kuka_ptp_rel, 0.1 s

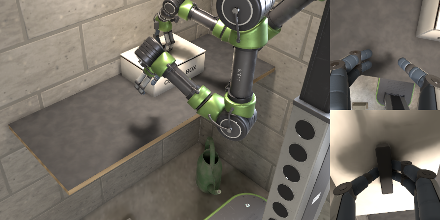R joints -20 30 76 -12 -70 -160, 667 -25 137, -5 0 -100, -100 -1 5, 15, tips 0 -16 144, 12 17 146, -12 17 146. L joints 17 -10 130 45 -103 87, 449 246 172, 37 4 -93, 10 -100 0, 46, tips 0 32 145, 12 -31 147, -12 -31 147. Torso joints 694. Base. Camera -482 1003 1025, 58 -52 -63, -66 -75 1

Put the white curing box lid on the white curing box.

R: PTP_REL {A1 0.02, A2 -0.04, A3 -0.40, A4 -0.02, A5 0.43, A6 0.08}
R: GRIP(0.9)
L: GRIP(46.0)
